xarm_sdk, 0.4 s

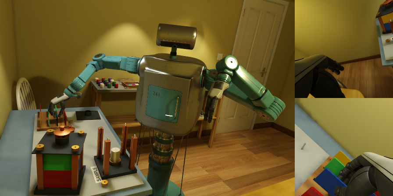R 367 -573 858, 6 -5 -100, 76 -64 8, 10, tips 15 34 124, 24 58 126, 7 59 125. L 379 285 1100, 0 0 -100, -100 0 0, 96, tips 15 12 123, 21 -106 124, 4 -106 125. Base. Camera 1226 361 1384, -88 -37 -29, -42 90 11
right.set_servo_cartesian([366.9, -573.0, 858.4, 175.6, -0.2, 49.9])
right.set_gripper_position(85)
right.move_thumb(15.1, 33.7, 124.3)
right.move_index(24.2, 57.8, 125.6)
right.move_middle(6.6, 58.7, 125.5)
left.set_servo_cartesian([379.1, 285.3, 1100.0, 179.9, 0.0, -90.0])
left.set_gripper_position(850)
left.move_thumb(15.1, 12.0, 123.1)
left.move_index(21.2, -105.7, 124.2)
left.move_middle(4.1, -106.2, 125.3)
base.move(0.0, 0.0, 0.0)

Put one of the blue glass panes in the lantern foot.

right.set_servo_cartesian([367.0, -573.0, 859.0, 175.6, -0.2, 49.9])
right.set_gripper_position(0)
right.move_thumb(15.2, 39.9, 124.3)
right.move_index(24.2, 50.0, 125.8)
right.move_middle(6.5, 51.2, 125.5)
left.set_servo_cartesian([379.1, 285.3, 1099.7, 179.9, 0.0, -90.0])
